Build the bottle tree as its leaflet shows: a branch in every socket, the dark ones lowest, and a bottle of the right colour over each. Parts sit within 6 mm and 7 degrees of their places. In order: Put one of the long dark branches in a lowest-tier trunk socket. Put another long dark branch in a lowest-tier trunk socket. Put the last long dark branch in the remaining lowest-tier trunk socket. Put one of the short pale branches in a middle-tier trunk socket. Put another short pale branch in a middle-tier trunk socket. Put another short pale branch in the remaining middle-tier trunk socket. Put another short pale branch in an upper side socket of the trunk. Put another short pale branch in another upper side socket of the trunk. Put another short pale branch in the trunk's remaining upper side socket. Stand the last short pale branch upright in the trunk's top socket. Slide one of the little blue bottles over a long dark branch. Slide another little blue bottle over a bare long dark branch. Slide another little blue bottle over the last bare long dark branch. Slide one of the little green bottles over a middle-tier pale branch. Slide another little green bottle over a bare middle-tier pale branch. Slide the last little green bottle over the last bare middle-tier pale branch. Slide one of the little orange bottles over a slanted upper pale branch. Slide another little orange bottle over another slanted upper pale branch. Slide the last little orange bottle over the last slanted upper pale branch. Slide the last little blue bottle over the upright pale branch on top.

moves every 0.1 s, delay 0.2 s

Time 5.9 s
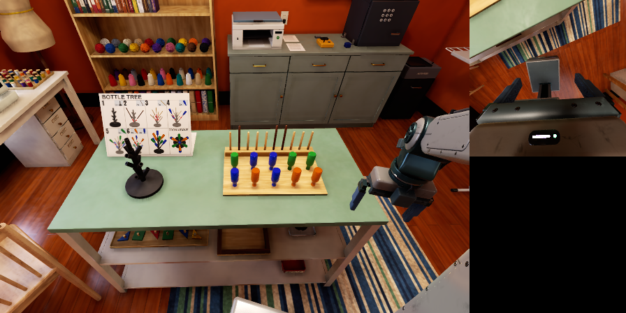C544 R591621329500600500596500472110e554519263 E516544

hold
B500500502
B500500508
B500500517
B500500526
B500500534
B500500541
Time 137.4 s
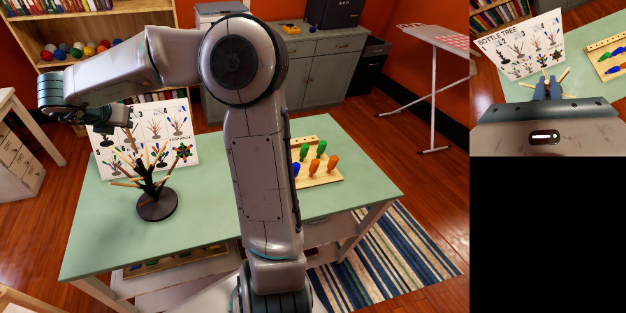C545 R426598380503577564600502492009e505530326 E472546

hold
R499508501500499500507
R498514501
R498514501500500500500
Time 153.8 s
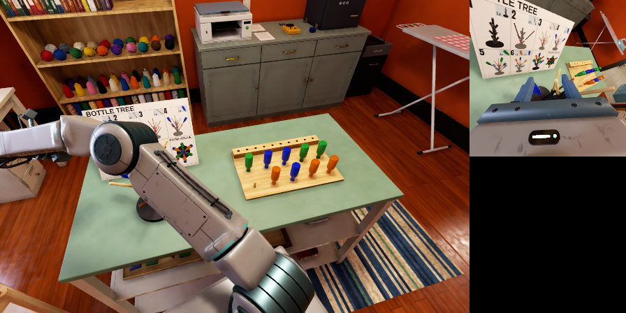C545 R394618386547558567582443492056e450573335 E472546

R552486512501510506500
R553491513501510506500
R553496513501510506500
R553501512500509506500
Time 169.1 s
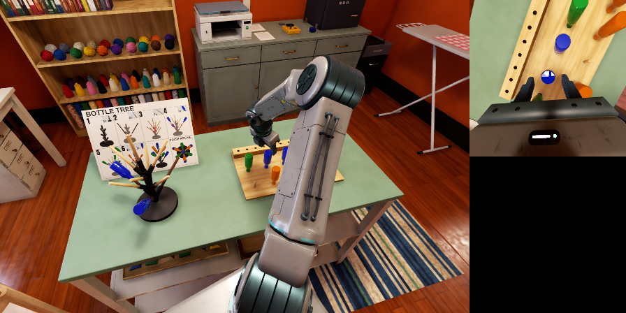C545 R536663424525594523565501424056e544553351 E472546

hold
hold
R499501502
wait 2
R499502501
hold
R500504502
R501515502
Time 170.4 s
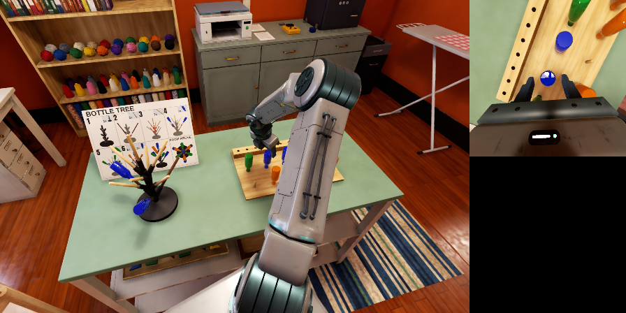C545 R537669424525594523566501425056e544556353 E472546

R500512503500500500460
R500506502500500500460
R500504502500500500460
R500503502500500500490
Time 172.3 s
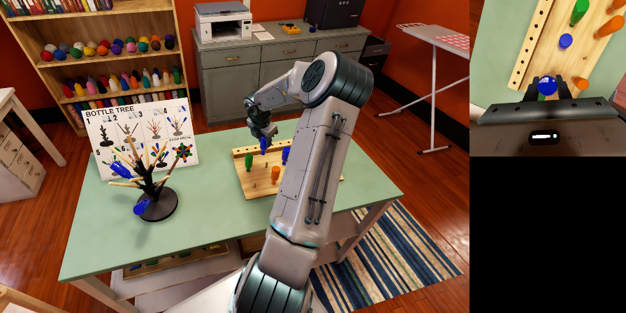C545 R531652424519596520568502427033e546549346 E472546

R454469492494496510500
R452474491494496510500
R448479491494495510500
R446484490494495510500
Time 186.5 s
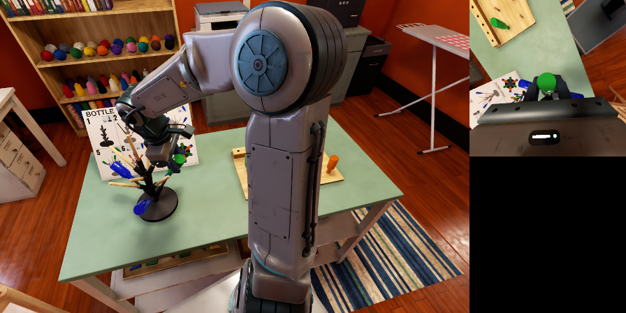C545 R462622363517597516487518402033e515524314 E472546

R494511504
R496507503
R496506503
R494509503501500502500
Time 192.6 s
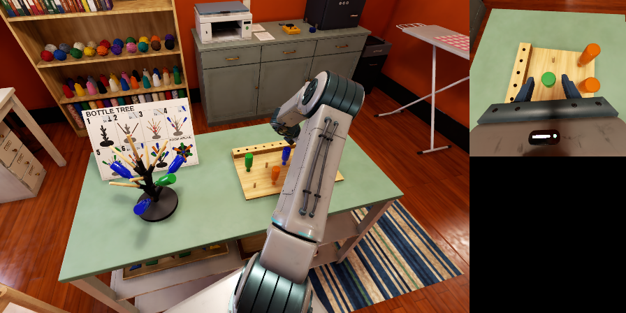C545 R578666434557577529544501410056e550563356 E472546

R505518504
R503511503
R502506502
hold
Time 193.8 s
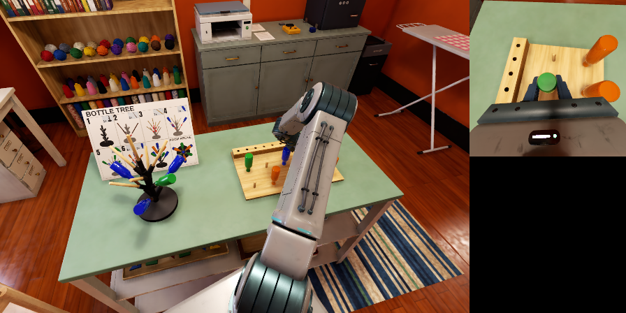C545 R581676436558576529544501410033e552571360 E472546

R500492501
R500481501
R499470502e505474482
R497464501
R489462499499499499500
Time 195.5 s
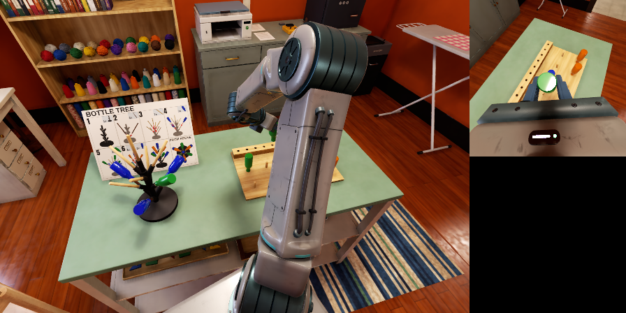C545 R537629418556568548569493428033e531535334 E472546

R451484479500490495500
R450486478499490495500
R450487478499490495500
R450489478500490496500e487489474
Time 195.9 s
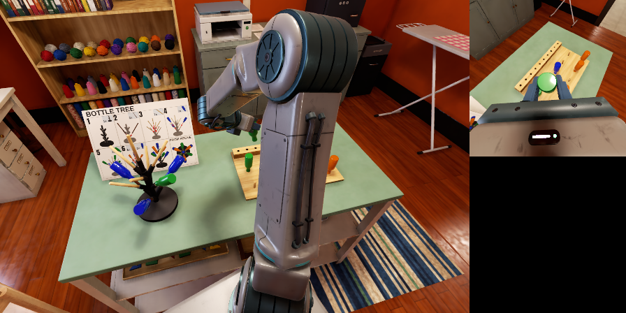C545 R516620408553563556579487439033e522528324 E472546

R449490478500490496500e489491477
R449492478500490495500
R449492478500490495500
R448493477500490495500
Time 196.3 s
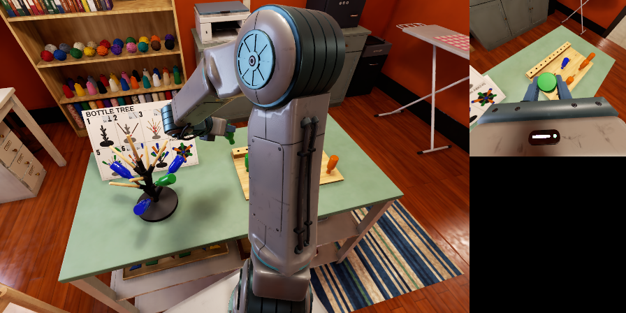C545 R494615398549560564586482452033e516526319 E472546

R448495477500490495500
R448497477500490495500
R448498477500490495500
R448499477500490495500e485502500
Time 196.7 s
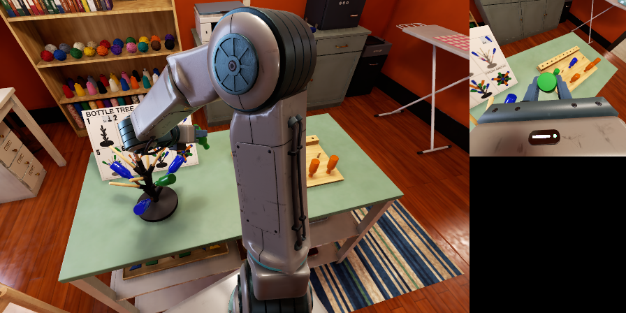C545 R473612387543556571590475465033e509526318 E472546

R447500478499490495500e483504503
R447501479499490495500e479506503
R447502478500490496500e476507503
R447504478501489496500e474509503
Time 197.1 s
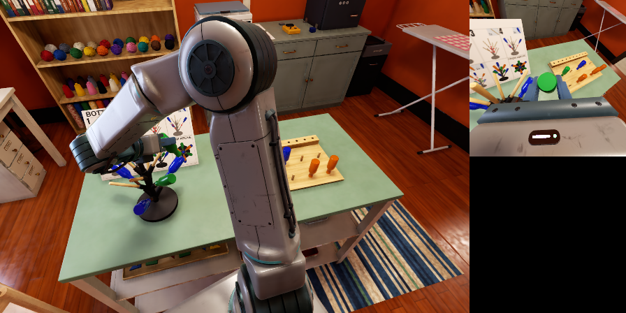C545 R450611377536554576592468479033e500529322 E472546

R447505479501489495500
R446506480500490495500
R445507481500490495500
R446510482500490495500
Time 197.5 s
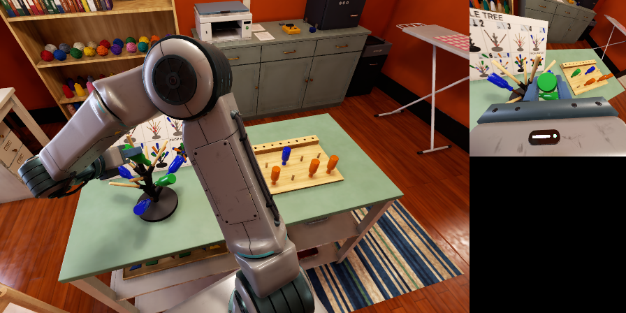C545 R428612367527551582592461493033e486536327 E472546

R447511483500490496500
R452512486500492497500e471518496
R460512491500494498500e475517497
R472512496500496498500
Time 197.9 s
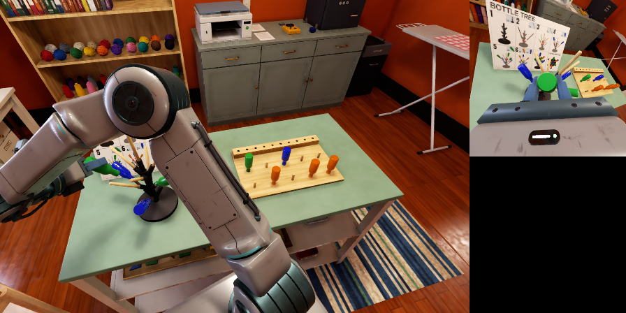C545 R405615359519549585589455506033e470545328 E472546

R483511499
R492507500500499500500
R497504501
hold
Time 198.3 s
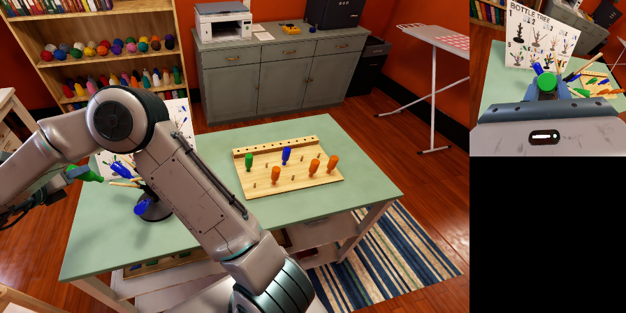C545 R395619356517549586588453510033e461553328 E472546

hold
R499501501
hold
hold
R499500500
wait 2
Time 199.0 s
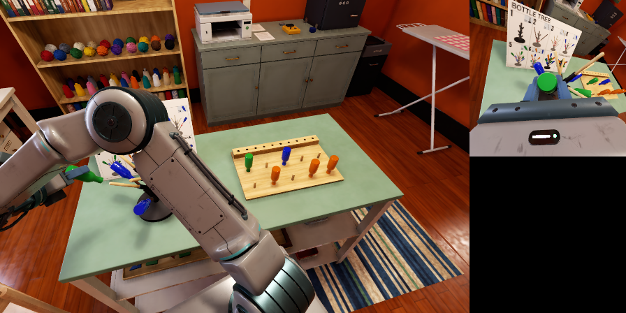C545 R394620356516549586588453510033e460554328 E472546

hold
R504509504500499501507
R508516505
R508515506
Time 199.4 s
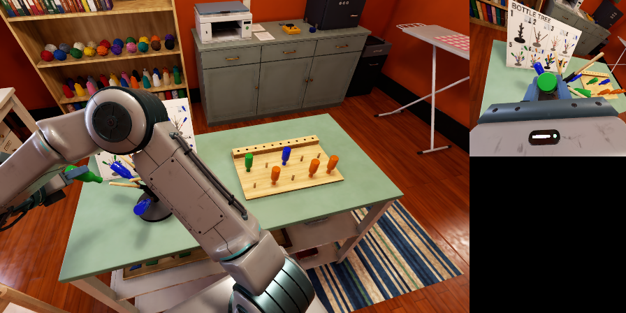C545 R394619356516549586588453510033e460554328 E472546

R505511505500500500500
R503508504
R502507503
R502509504501500498500
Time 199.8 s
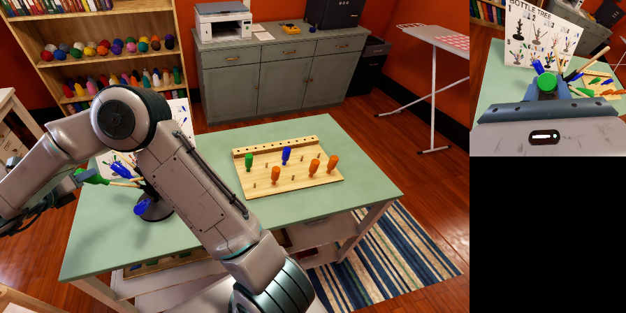C545 R397624358515549586588454511033e461554330 E472546

R504513505503500496500
R508520508505500494500
R511526511506500493500
R513528513506500493500
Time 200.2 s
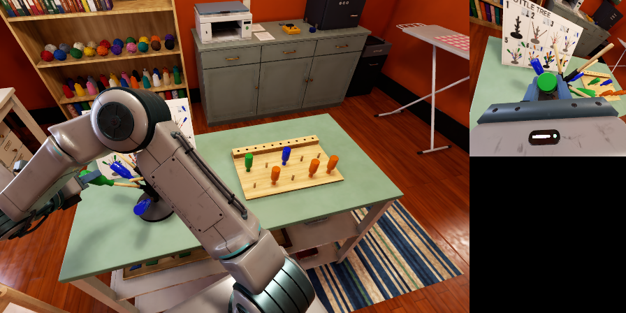C545 R399628359516547587587452510033e460556330 E472546

R514528512505500494500e495511505
R512523511
R510516510
R506510506
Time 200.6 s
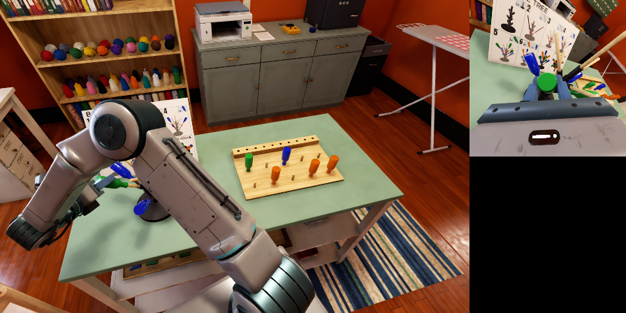C545 R405639364520537591582443505033e456562333 E472546

R503506503
R500504502
hold
hold
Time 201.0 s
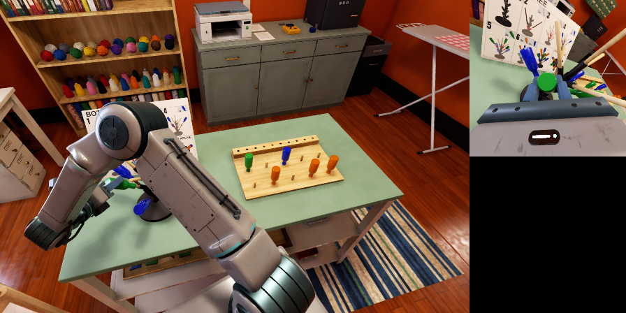C545 R408643366521537591582442505033e456564335 E472546

hold
R500501501500500500519
hold
hold
R499502501
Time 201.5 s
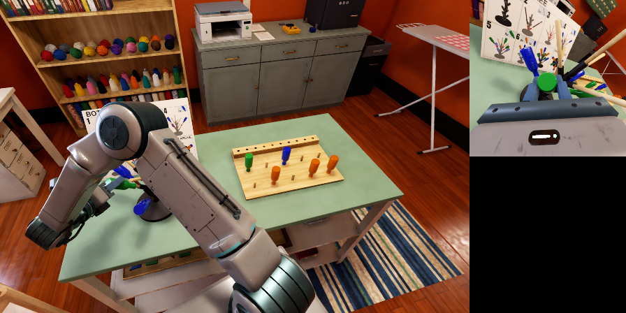C545 R408643366521537591582442505035e456564335 E472546

R497499497
R493493491
R490487484
R487483479
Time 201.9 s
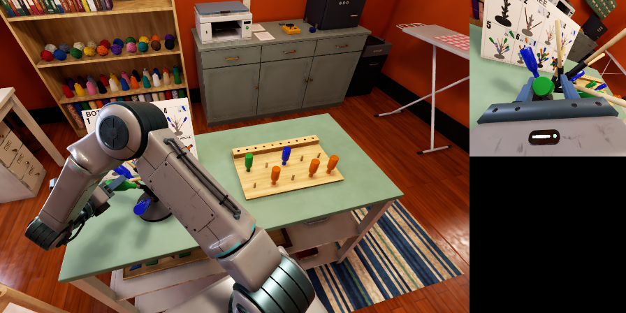C545 R408643366521537591582442505052e456564334 E472546

R496479482500500500504
R513474490499500501500
R529470500498500503500e536461496
R538470509498499505500
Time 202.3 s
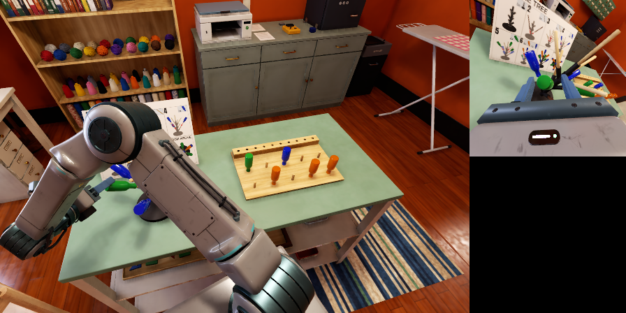C545 R404635358520536591582442505056e456560330 E472546

R542474516497499506500
R543478520497500506500
R543483524496500506500
R543490528496500507500e553467482
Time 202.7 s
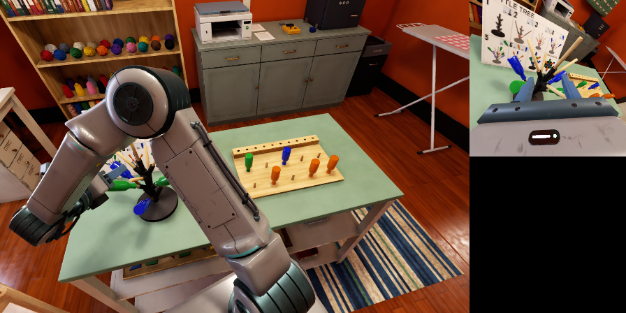C545 R419623360516540590585448508056e473544329 E472546

R543498531496500507500
R541505534497499506500
R540511534497499506500
R539516534496500507500
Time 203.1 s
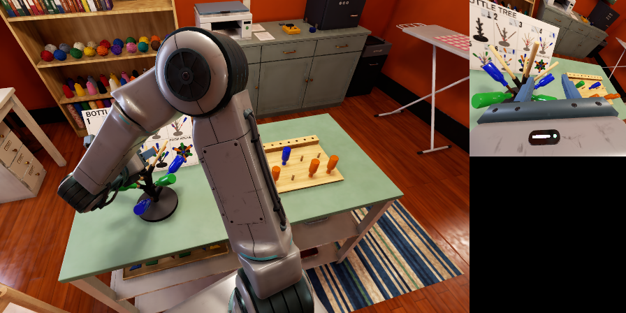C545 R438618372512546588590457511056e494532324 E472546

R539519533496500507500e528491491
R538522532497499507500
R538525530497499507500
R539527528497499506500
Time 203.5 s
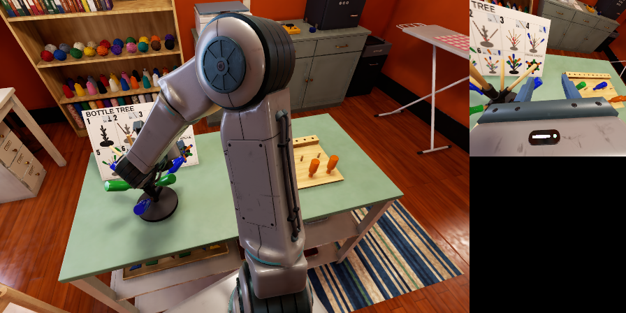C545 R455623386507552585593466513056e506529323 E472546

R539528526497499506500e527502506
R539528525496499507500e531505509
R540528524496499507500e534507510
R541528523497499507500e536509510
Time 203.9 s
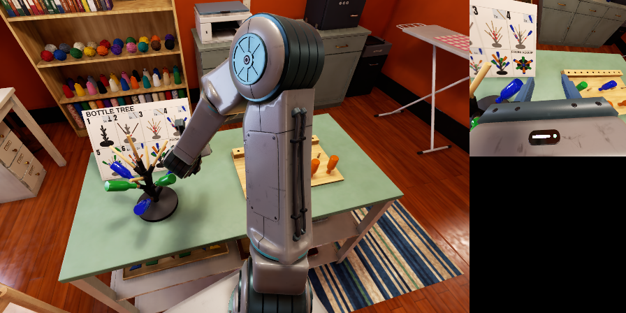C545 R472634397500556583596476516056e516531329 E472546

R541529521497499507500e540512510
R542529520497500507500e544514508
R543528519497500506500e548517505
R543528519497499506500
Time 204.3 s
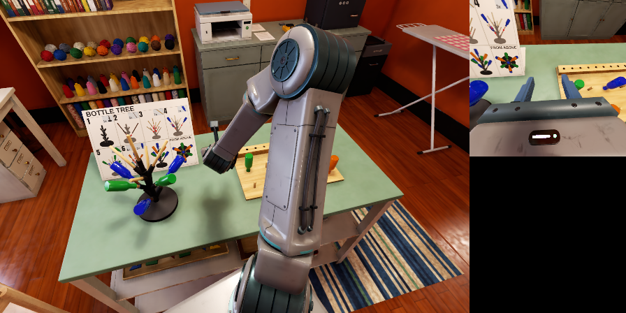C545 R490646407493560580597487518056e531537337 E472546

R541526516497499506500
R536523514498500505500
R527519511499500503500
R518515508
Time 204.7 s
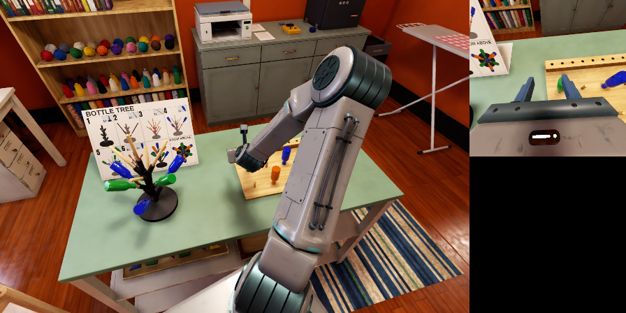C546 R508657414487563577598497519056e550547342 E472546

R510510505499500501500
hold
R500503501500500500500
hold
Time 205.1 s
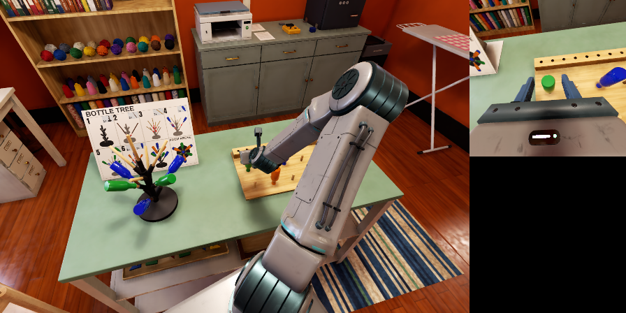C545 R517663417485563576598500519056e559553343 E472546

hold
R497513505499500500500
R495525509498500499500e506514510
R496529511498500499500
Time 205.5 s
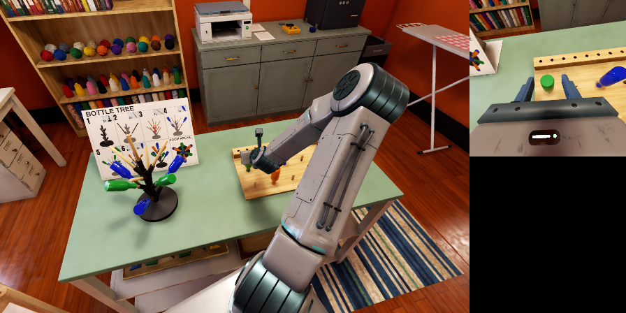C545 R517663417485563576598501519056e560554343 E472546

R497525510
R498518507
R499512506
hold
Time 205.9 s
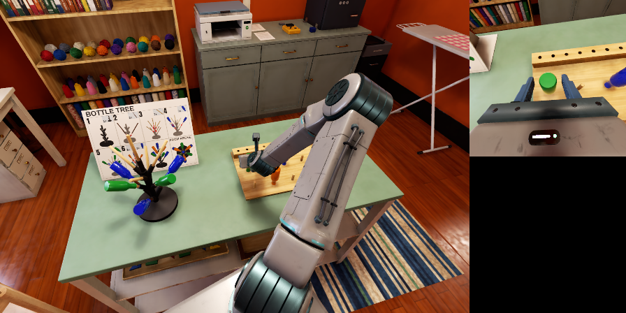C545 R516673421485565575598500520056e560562350 E472546

hold
R499501501500500500460
R499502501500500500460
R499503502500500500460
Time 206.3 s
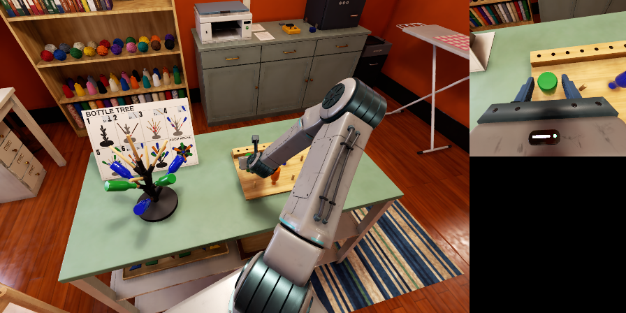C545 R516676422485565575598500520056e560565352 E472546

R499503501500500500490
R499503502499500500490
R499503502499500500490
hold
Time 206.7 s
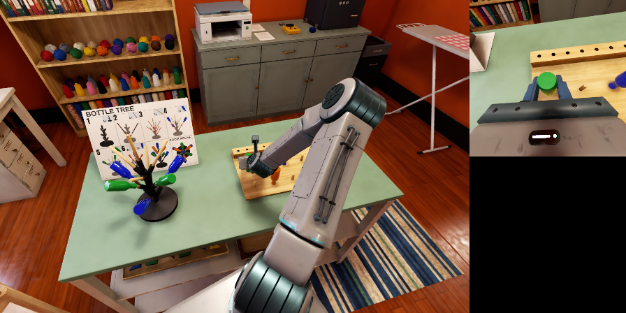C545 R515676422485565575598500520033e560565352 E472546

hold
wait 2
R500493501
R500482501
R500470501
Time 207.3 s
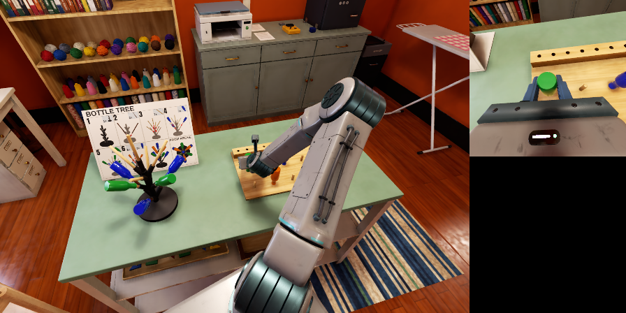C545 R515676423485565574598500520033e560565352 E472546

R497464502e495465472
R486464504498499500500
R473466505496497501500
R461468505494494501500
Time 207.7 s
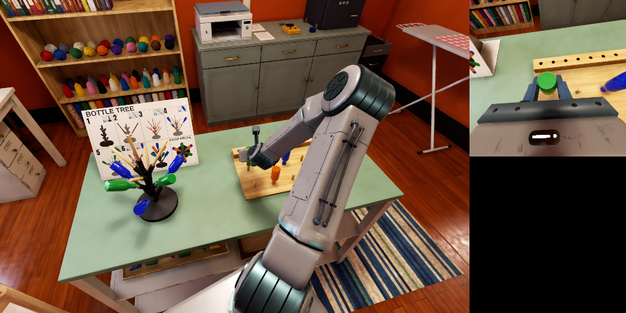C545 R515664422485565574598500520033e557554346 E472546

R455469504492492501500
R451472503491492501500
R448475501491492501500
R446479499491491501500
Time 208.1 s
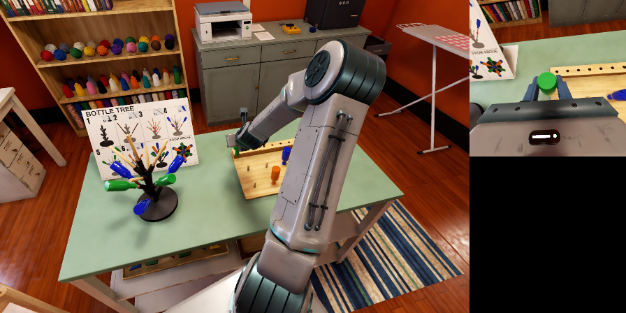C545 R501649424478571567596504527033e541542340 E472546

R445481498491491501500
R444483498491492501500
R444484497491492501500
R444484497491492501500
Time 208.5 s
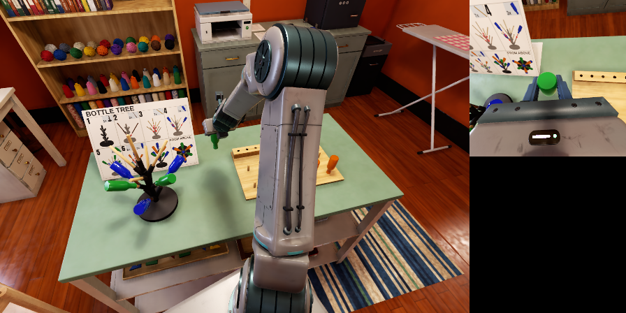C545 R478639423469578554592509538033e520535335 E472546

R445484498491492501500
R444484498491491501500
R444485498491491501500
R445485498491492501500
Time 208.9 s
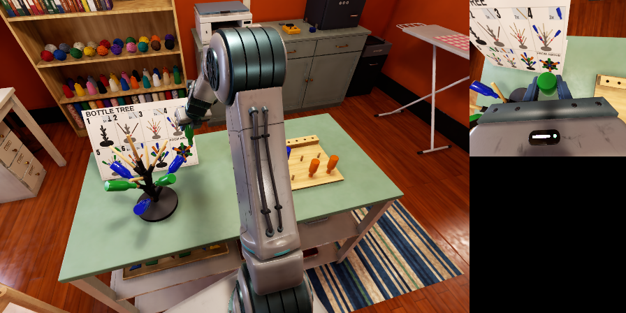C545 R455632421463584539587516547033e504535334 E472546

R446485497491492501500
R451487497492493502500
R459491498494494502500
R470495499496496501500
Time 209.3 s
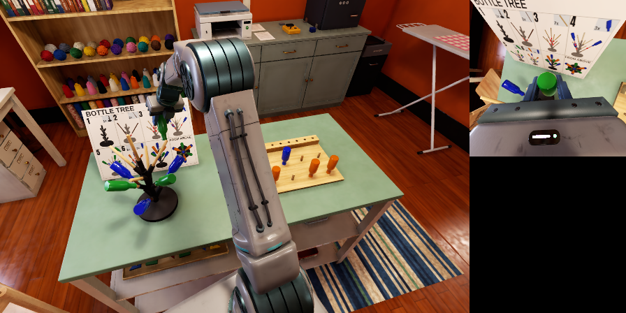C545 R431624419458588522580524555033e494541338 E472546

R479499500
R489501501
R496501501
hold
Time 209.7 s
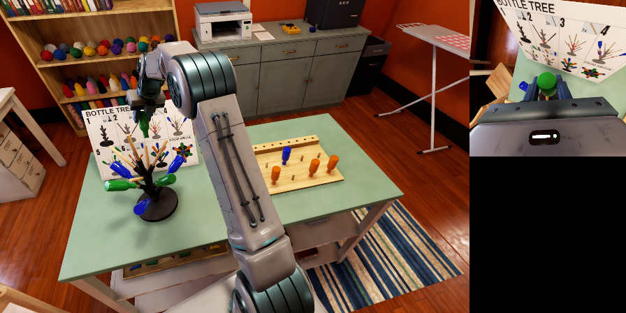C545 R418621418456589514576529558033e488546342 E472546

hold
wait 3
R499502502
hold
hold
